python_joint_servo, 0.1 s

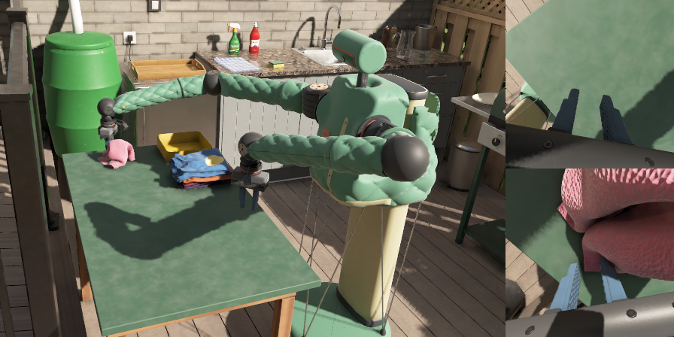R joints 84 61 -96 59 -87 78 -153, 856 -763 823, 0 0 -100, 50 87 0, 27. L joints 123 51 -122 130 -78 74 -64, 588 200 1010, 0 0 -100, 71 -70 0, 30. Torso joints 624. Base. Camera 1232 1521 1856, -40 -81 -44, -91 41 7
right.servo_j([1.459, 1.070, -1.674, 1.024, -1.514, 1.366, -2.668])
right.gripper.move(0.027)
left.servo_j([2.144, 0.898, -2.125, 2.261, -1.356, 1.283, -1.118])
left.gripper.move(0.030)
torso.move(0.624)
base.move(0.000, 0.000, 0.000)

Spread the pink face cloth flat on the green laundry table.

right.servo_j([1.455, 1.068, -1.673, 1.026, -1.514, 1.361, -2.665])
left.servo_j([2.144, 0.898, -2.125, 2.261, -1.357, 1.283, -1.117])
